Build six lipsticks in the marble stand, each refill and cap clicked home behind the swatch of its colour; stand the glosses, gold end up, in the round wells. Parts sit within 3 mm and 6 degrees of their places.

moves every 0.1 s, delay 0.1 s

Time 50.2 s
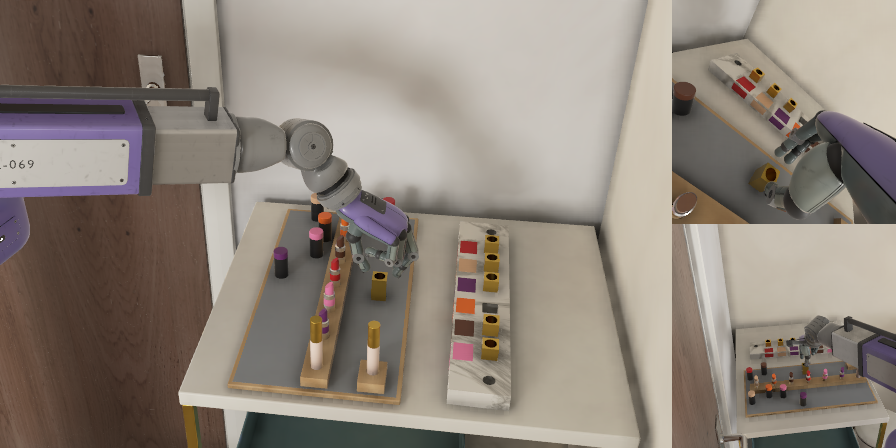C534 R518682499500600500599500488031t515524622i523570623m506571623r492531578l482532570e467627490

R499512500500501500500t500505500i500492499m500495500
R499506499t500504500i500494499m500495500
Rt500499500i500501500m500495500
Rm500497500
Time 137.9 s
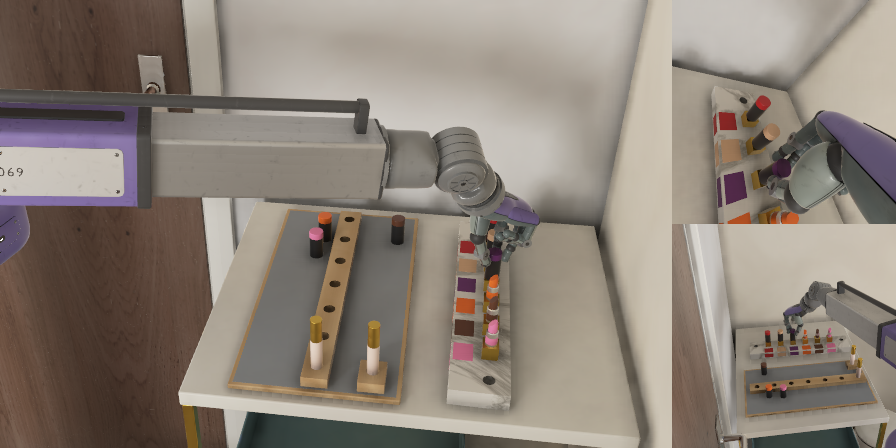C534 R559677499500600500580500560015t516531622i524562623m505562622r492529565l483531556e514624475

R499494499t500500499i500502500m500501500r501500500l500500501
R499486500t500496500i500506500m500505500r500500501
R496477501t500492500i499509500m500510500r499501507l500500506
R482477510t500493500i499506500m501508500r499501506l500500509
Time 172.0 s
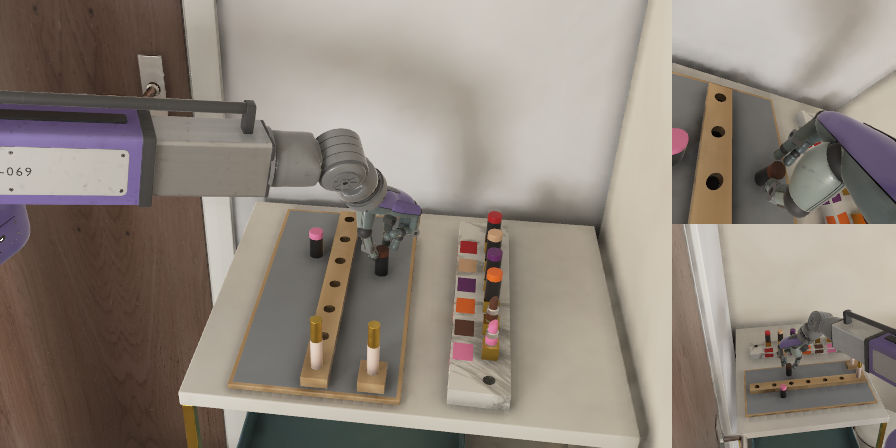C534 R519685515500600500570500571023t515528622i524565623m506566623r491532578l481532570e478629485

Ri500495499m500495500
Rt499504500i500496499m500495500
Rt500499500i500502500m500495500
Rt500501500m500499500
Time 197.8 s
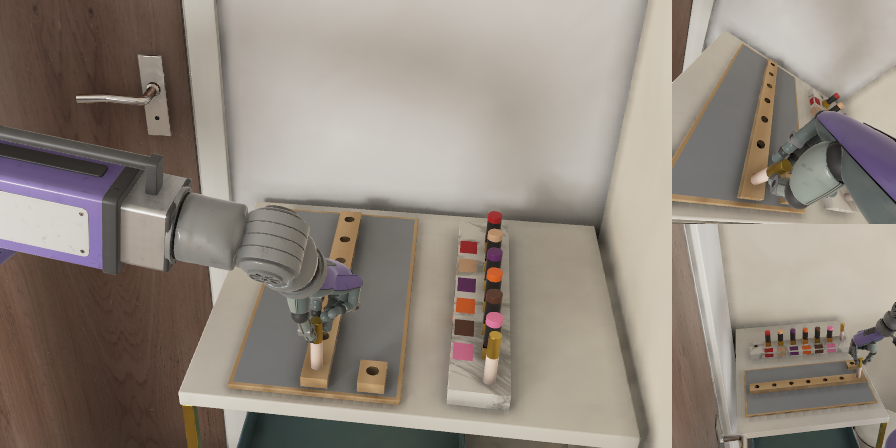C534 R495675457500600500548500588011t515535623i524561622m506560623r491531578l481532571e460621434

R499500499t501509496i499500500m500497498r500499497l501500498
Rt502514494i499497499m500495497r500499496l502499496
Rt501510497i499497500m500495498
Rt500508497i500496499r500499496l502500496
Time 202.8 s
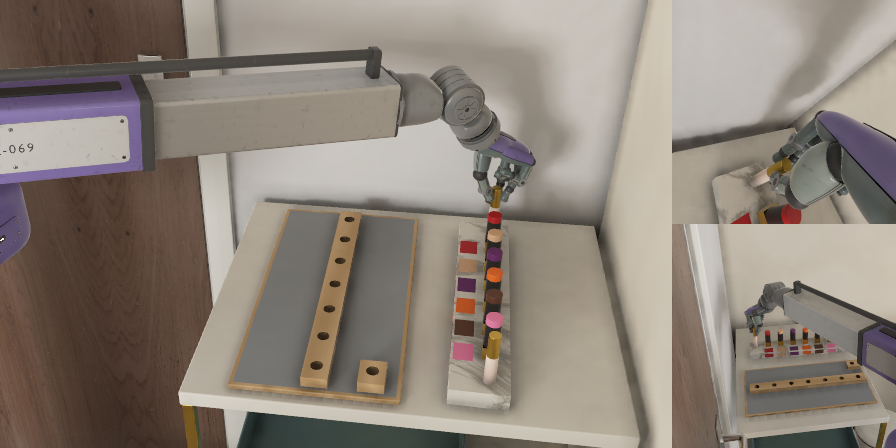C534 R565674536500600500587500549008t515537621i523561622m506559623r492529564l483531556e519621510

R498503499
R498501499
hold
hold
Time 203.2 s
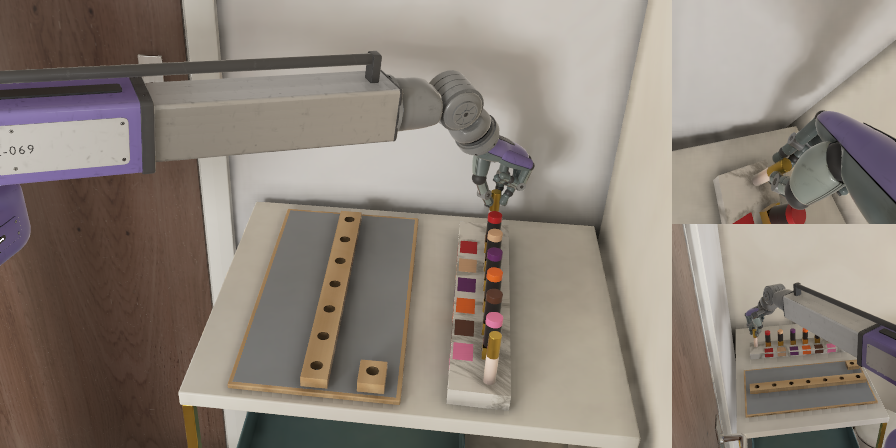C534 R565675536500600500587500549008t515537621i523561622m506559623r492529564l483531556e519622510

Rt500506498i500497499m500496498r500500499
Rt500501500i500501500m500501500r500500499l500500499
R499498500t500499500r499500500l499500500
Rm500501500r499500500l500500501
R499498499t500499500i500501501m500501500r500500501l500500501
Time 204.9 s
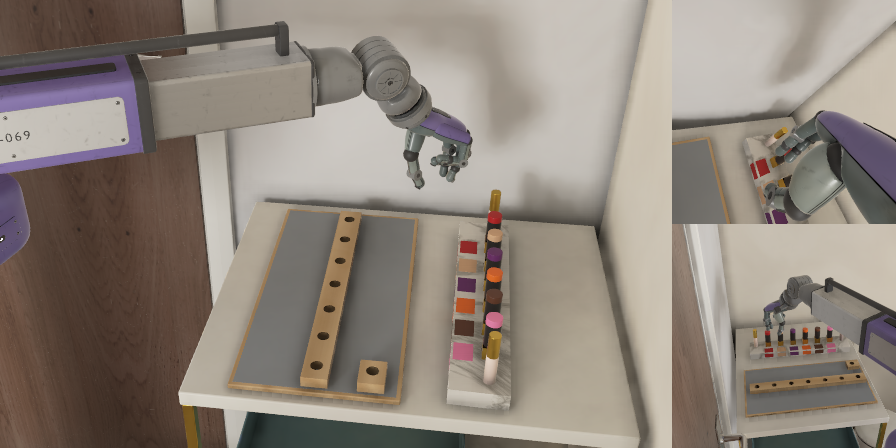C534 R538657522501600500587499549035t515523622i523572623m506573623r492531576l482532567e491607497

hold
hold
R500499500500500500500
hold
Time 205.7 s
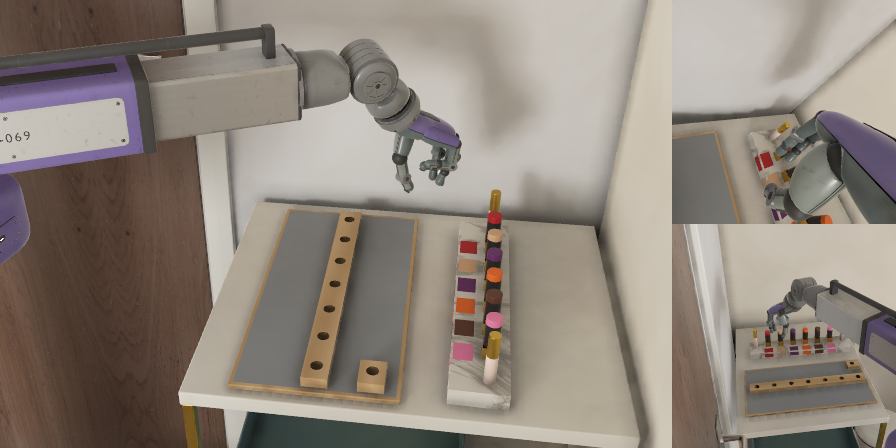C534 R534658520500600500587500549035t515523622i523572623m506573623r492531578l482532570e487607495

hold
hold
hold
hold
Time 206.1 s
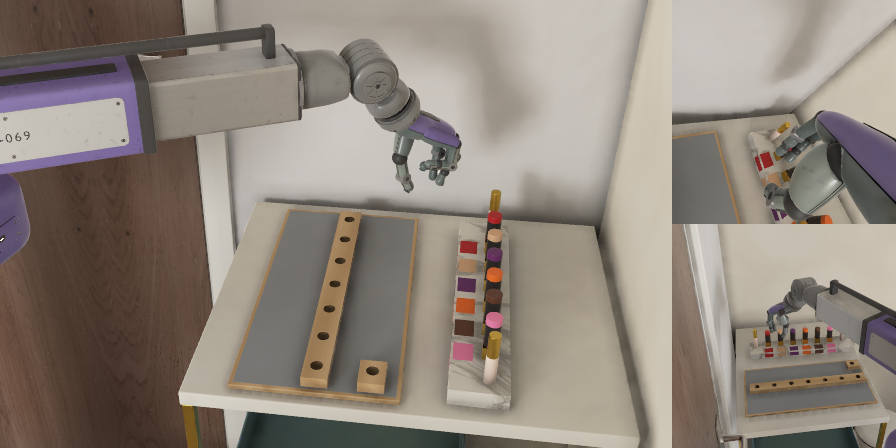C534 R534658520500600500587500549035t515523622i523572623m506573623r492531578l482532570e487607495

done
